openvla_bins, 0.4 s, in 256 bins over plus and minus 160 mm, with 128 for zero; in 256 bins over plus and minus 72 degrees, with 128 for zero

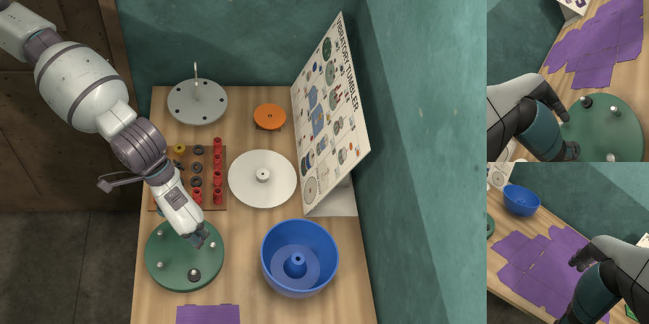R -233 411 788, -4 56 83, 100 -4 7, 119, tips 21 -14 152, 30 130 154, 6 130 154. L -123 156 1105, 7 47 88, -68 -62 39, 23, tips 21 -28 153, 22 -88 155, 9 -54 93. Base. Camera 1098, 3 -55 -83

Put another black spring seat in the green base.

128 128 128 128 128 128 255 128 128 128 128 128 128 128 128 128 110 64 167 128 126 125 48 128 128 128 128 128 128 128 128 128 128 128 128
